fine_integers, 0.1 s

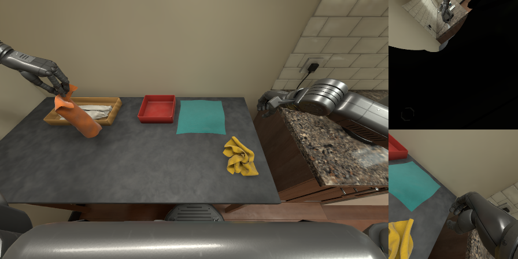R 455 -287 203, 14 2 -99, 98 13 14, 22, tips 15 29 124, 21 65 125, 4 65 125, -13 65 122, -28 67 109. L 457 485 297, 1 -2 -100, -18 98 -2, 0, tips 15 -36 124, 21 -51 126, 2 -50 125, -13 -47 122, -28 -49 110. Base. Head 0 53. Camera 68 1 592, 60 0 -80, 0 -100 0
45533,-28665,20304,20081,22874,1603,2157,1478,2860,12430,2144,6520,12495,405,6514,12532,-1266,6503,12185,-2760,6734,10891,45668,48461,29736,-2774,31249,-356,0,1512,-3647,12419,2081,-5082,12560,206,-5008,12508,-1268,-4690,12182,-2760,-4871,10961,0,0,0,5,9182

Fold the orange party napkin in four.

45516,-28677,20304,20094,22885,1607,2166,1464,2870,12429,2096,6593,12548,407,6509,12535,-1266,6463,12194,-2752,6739,10889,44367,50349,28908,-1271,31353,-94,0,1942,-7207,10624,1900,-3014,11541,463,-4006,11983,-1266,-4678,12177,-2751,-4867,10961,6,0,-1,5,9173
